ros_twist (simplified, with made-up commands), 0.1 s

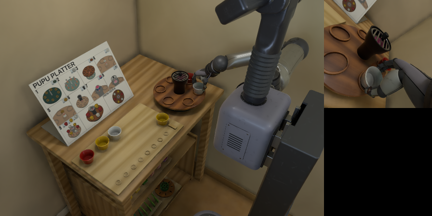R 409 -374 86, 0 0 -100, 97 -26 0, 48, tips 13 9 104, 20 70 106, 5 69 105, -9 36 47. Base. Camera -109 624 975, 44 -59 -68, -80 -60 0

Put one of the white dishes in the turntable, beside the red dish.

twist: {linear: {x: 0.001, y: 0.002, z: -0.010}, angular: {x: 0.00, y: 0.00, z: 0.00}}
gripper: {position: 0.033}
thumb: {thumb_x: 0.000, thumb_y: 0.000, thumb_z: 0.000}
index: {index_x: 0.000, index_y: 0.000, index_z: 0.000}
middle: {middle_x: 0.000, middle_y: 0.000, middle_z: 0.000}
ring: {ring_x: 0.000, ring_y: 0.000, ring_z: 0.000}
cmd_vel: {linear: {x: 0.000, y: 0.000}, angular: {z: 0.00}}
